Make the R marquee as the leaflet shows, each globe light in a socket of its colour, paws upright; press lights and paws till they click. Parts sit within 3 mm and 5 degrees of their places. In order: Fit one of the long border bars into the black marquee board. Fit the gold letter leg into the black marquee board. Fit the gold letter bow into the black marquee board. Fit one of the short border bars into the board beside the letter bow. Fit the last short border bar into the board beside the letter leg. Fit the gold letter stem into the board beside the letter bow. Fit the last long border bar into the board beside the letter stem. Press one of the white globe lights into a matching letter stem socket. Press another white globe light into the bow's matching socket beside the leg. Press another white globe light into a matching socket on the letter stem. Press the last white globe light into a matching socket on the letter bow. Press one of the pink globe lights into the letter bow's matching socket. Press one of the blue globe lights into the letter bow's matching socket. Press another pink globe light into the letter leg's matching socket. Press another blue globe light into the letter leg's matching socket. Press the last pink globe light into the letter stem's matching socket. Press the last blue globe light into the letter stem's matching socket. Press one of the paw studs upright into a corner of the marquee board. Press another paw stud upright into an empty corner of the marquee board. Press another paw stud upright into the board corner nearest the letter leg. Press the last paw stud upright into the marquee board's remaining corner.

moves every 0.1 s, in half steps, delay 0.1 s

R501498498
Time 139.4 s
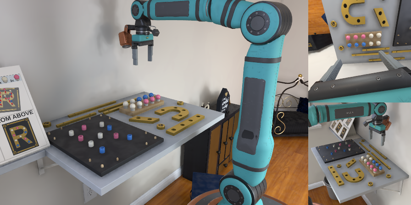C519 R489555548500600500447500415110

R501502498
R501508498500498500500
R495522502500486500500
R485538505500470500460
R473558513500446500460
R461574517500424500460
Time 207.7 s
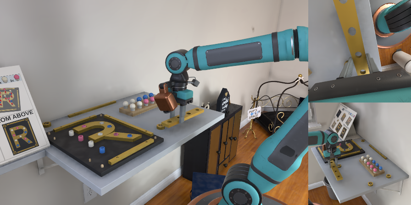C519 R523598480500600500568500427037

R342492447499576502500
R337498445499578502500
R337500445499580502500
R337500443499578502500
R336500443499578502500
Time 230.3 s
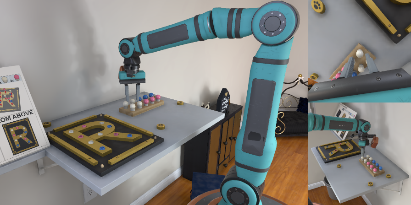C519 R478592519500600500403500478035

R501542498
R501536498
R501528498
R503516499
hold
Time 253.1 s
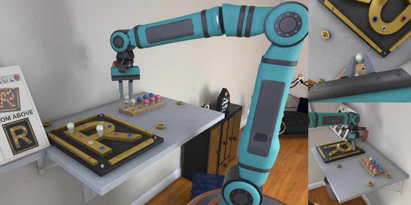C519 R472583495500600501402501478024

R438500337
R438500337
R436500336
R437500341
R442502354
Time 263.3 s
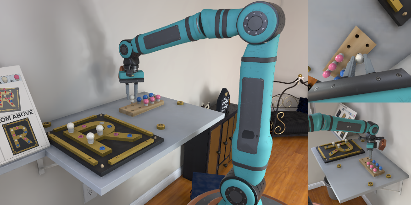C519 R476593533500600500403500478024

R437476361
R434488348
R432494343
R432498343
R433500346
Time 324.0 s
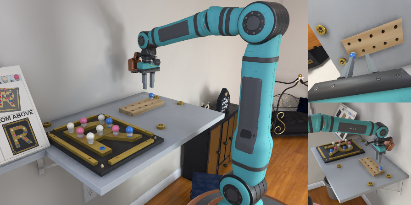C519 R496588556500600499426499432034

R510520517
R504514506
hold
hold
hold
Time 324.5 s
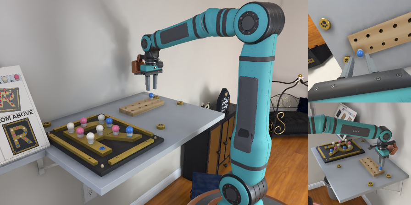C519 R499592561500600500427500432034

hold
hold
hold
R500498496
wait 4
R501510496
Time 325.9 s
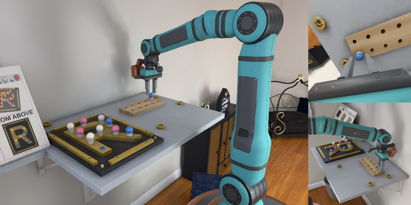C519 R499598560500600500427500432034

R501516498
hold
hold
R501498498502500501466
hold
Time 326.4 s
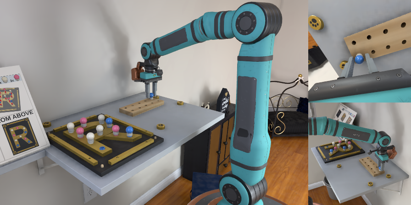C519 R499601560500600500427500432034

hold
R503498499500500500500
hold
hold
R501496498
hold
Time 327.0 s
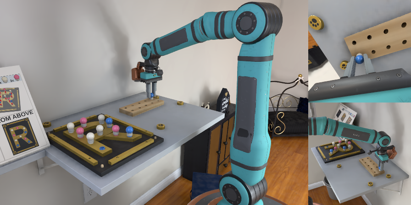C519 R499601560500600500427500432024

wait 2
R501480498
R500460496
R495430485
R492412467
R482412428
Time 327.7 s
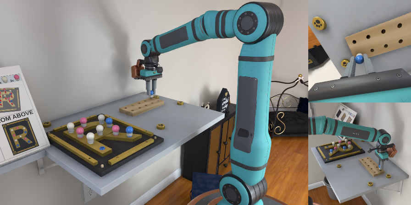C519 R499596560500600500427500432024

R470424391
R462450360
R458474343
R456490336
R455496333
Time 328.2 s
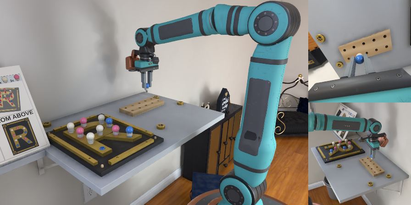C519 R493583540500600501427501432024

R453498332
R453498332
R453500332
R453500332
R456500331
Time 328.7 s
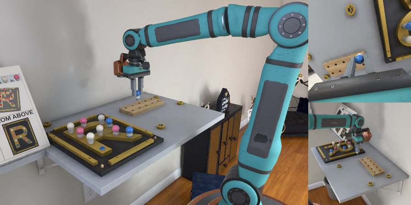C519 R483583507500600501427501432024

R456500331
R456498331
R453498332
R453498332
R453500332
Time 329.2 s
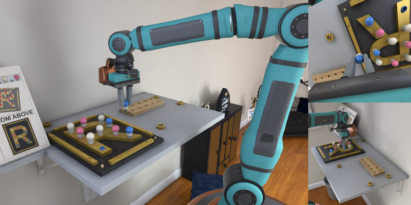C519 R474583474500600501427501432024

R453500332
R454500335
R458504347
R465508367
R476526404
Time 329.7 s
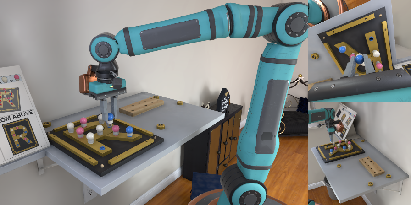C519 R465583442500600501427501432024

R484540442
R493546474
R497542490
R501528496
hold
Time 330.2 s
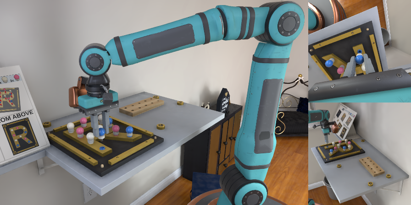C519 R461590429500600500427501432024

hold
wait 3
R504498501
R505500504
hold
hold
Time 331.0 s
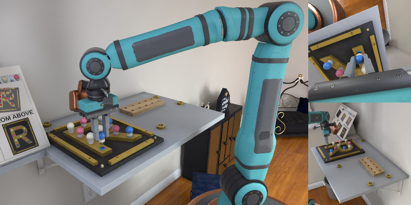C519 R461592429500600500427500432024

hold
hold
R502504501
R502512501
R502516501
R502516501
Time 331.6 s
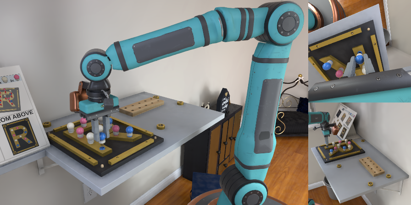C519 R461594429500600500427500432024

R502516501
R502518501
R503518499
R504522501
R504520501
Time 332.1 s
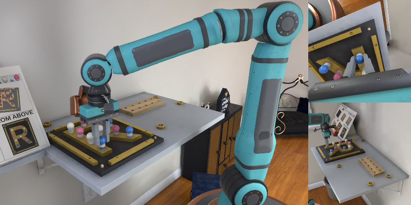C519 R461597429500600500427500432024

R504520501
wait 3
R504502501
R504496501
hold
hold
R504494500
hold
hold
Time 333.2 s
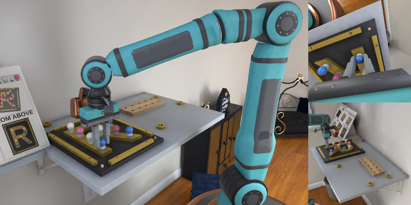C519 R461598429500600500427500432024

R504496501500500500510
R504498501
hold
hold
hold
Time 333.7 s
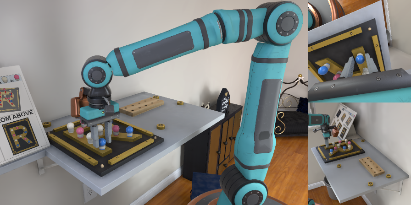C519 R461598429500600500427500432034

hold
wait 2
R503484499
R504470501
R506454507500502500500
R513446520498506499510
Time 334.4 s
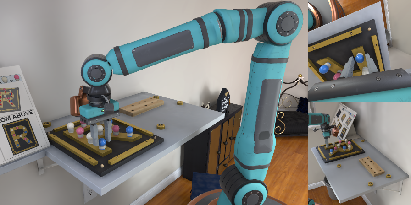C519 R461596429500600500427500432034

R532452549497516497500
R551466581493526495500
R571482613491536494500
R583492632491542494500
R587496643490546494500
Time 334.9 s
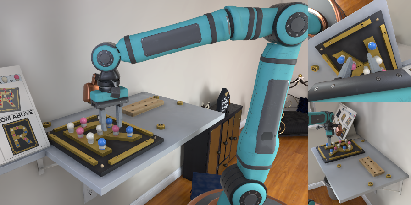C519 R469589442502600496417499444044

R590498646490548494500
R590498646490548494500
R589498643491546494500
R588498641491546496500
R585500638491544496500
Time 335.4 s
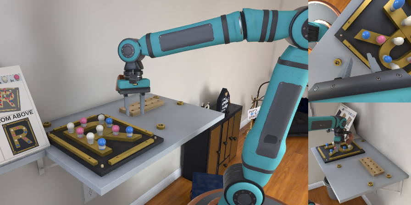C519 R486589471503599487404499473044

R583498637491544496500
R584498635491544496500
R584500635490544498500
R584500635490544498500
R584500635491542501500
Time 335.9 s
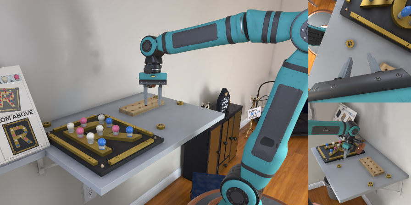C519 R503589498499598478400500504044

R585500638491544501500
R586500640491544501500
R589498643490546503500
R590498646490546503500
R591498649490548503500
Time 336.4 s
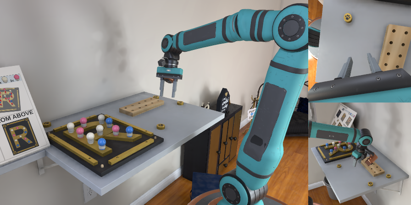C519 R519589526489595472406500534044

R589502643490546504500
R579506631492542503500
R566516609494534504500
R546538572497524501500
R527558541497514501500
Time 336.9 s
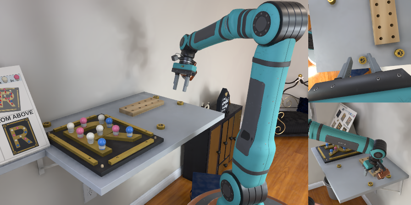C519 R535590552478593471420500560044

R512566518
R504556506
R502534501
R501516498
hold
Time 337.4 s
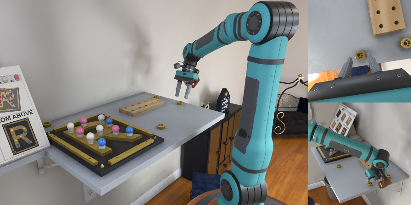C519 R537601556476592470423500563044

hold
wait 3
R500498496
R498498495
hold
R500496496
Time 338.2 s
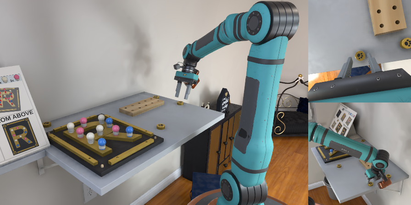C519 R537601555476593471422500563044

hold
hold
hold
R501510498
R501524498
R501532498
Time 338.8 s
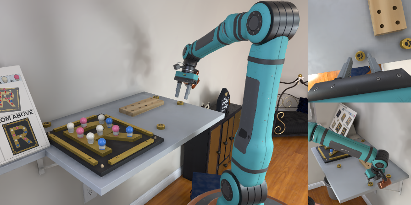C519 R537602555476593471422500563044

R501530498
R501522498
hold
R499506497
hold
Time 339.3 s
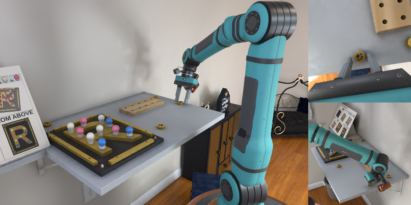C519 R537607555476593471422500563044

R499500497500500500460
R501498498500500500460
R501496498500500500460
R501496498500500500490
R501496498502500501490
R501498496502500501490
